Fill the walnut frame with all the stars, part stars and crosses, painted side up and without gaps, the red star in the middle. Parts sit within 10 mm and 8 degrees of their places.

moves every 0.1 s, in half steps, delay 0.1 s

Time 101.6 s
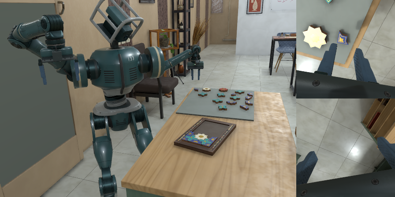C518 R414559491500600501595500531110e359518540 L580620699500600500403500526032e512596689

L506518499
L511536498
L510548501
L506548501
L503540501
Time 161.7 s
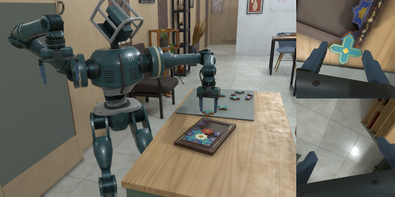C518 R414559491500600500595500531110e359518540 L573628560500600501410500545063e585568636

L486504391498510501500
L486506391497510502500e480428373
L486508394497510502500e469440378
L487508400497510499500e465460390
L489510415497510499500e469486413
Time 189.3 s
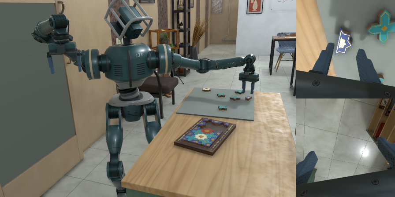C518 R405559534500600501599500511110e361518594 L655633645500600500426500568042e588591676

L501524499
L501530499
L500530500
L500524500
L500514500
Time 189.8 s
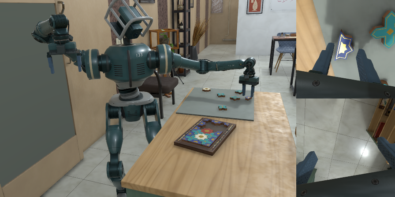C518 R405559534500600501599500511110e361518594 L655638644500600500427500568042e588592676

L500506500
hold
hold
L500500500500500500460
L500500500500500500460
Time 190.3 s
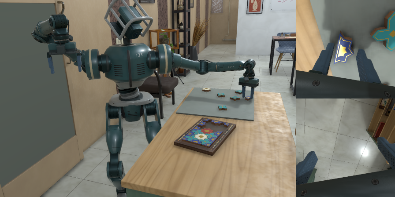C518 R405559534500600501599500511110e361518594 L655640645500600500427500568042e588593676

L500500500500500500461
hold
L500496500
L500486500
L497474494
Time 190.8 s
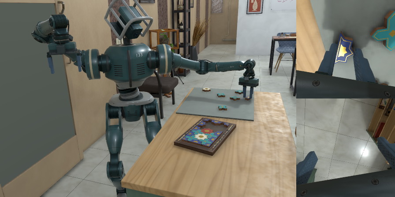C518 R405559534500600501599500511110e361518594 L655640645500600500427500568031e588592676

L486470477
L473470457
L457474436500498500500
L448480420500496500500
L444486415499496501500
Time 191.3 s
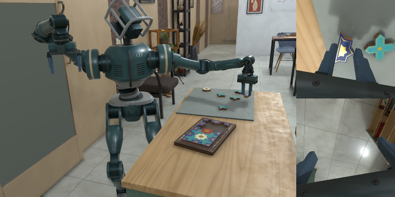C518 R405559534500600501599500511110e361518594 L649633636500600500427500568031e588592676

L442488414499496501500e509510478
L444490413499496501500
L442490411
L442492411499496501500
L444494413
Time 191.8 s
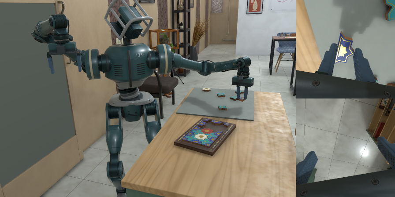C518 R405559534500600501599500511110e361518594 L632629609500600501424500565031e591593670

L442494411499496501500
L444496413
L442496411499498501500
L442496411497496500500
L441498410
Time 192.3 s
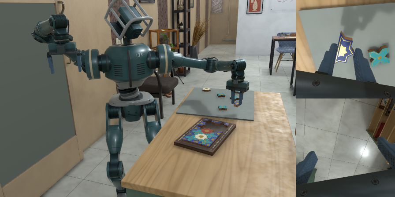C518 R405559534500600501599500511110e361518594 L616628585500600501422499562031e598586658

L441500410499498501500
L444500413499498501500
L444502410499496501500
L441504410
L441504410499498501500
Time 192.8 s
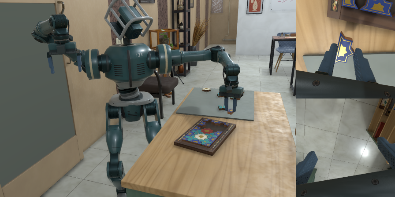C518 R405559534500600500599500511110e361518594 L601628561500600501420500559031e602564637

L444508413499498501500
L448510420499496501500
L455512430e465462420
L464514443e465468431
L477518461497498500500e473480451
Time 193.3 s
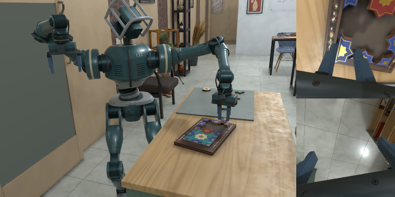C518 R405559534500600500599500511110e361518594 L587631540500600501418499557031e595548610

L485518476e479488467
L493510490e489494483
L497502497
hold
hold
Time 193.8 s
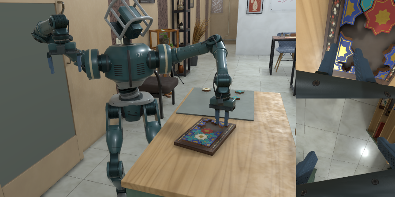C518 R405559534500600501599500511110e361518594 L584633536500600500417500556031e590545602

L501504499
L503510497
L501514499
L500516500
L501516501
L501514499e495498491
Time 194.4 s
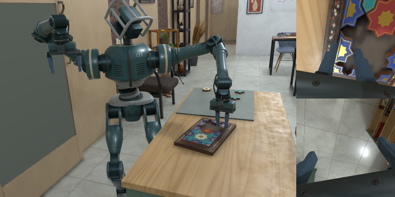C518 R405559534500600501599500511110e361518594 L585636535500600500417500556031e590546601

L501510499e492492491
L501506499e493494493
L501504499e496496496
L500504500500500500510
L500504500500500500504
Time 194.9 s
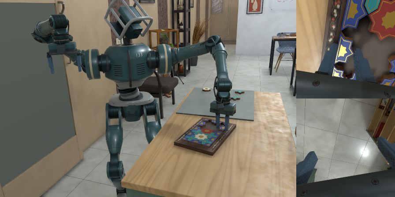C518 R405559534500600501599500511110e361518594 L585639535500600500417500556031e588545599

hold
hold
L500496500
L500488500
L501478504
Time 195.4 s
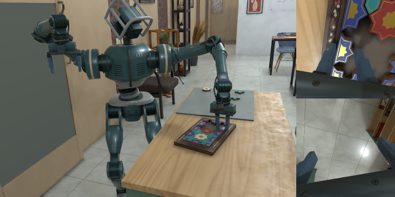C518 R405559534500600501599500511110e361518594 L585639535500600500417500556035e588545599

L504472527500498500500
L506474547500496500500
L504484535e523506544
Le519526523
Le515528513
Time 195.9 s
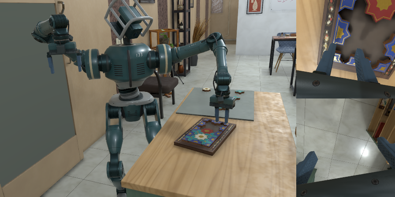C518 R405559534500600500599500511110e361518594 L586633542500600499416500555035e592543608

Le514530509
L503498511500498500540
L509492550500492500500
L511486586500488500500
L512486602500486500500e536562621
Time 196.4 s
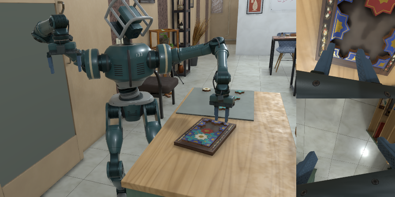C518 R405559534500600501599500511110e361517594 L586632547500600500415500553043e597549615

L512488605500484500500e526604628
L509492599500484500500e509636619
L507494599500486500500e487640607
L512494605503484500500e468622597
L512494608504484499500e459592590
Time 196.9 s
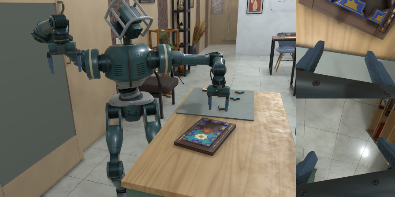C518 R405559534500600501599500511110e361518594 L588629574500600498409500541075e601579648

L512496608503484500500e452566591
L512496608503484500500e446552588
L512496608503486500500e442536589
L511496609503486500500e437518591
L509496608503486500500e432514585
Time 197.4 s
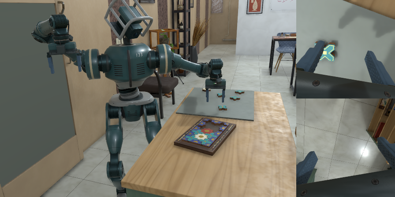C518 R405559534500600501599500511110e361518594 L591628600500600499404500528075e587598674

L511498606501486499500
L511498606501486499500
L512498608503484500500
L512500608503484500500
L511500606503486500500
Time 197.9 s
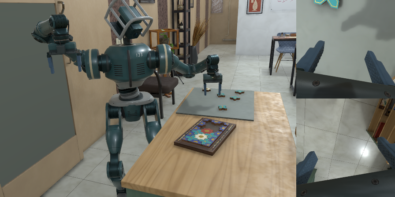C518 R405559534500600501599500511110e361518594 L594627632500600499401500513075e566602694

L511500606503486500500
L511500603500486500500
L509502605500484500500
L509502605503484500500
L511504606503486500500
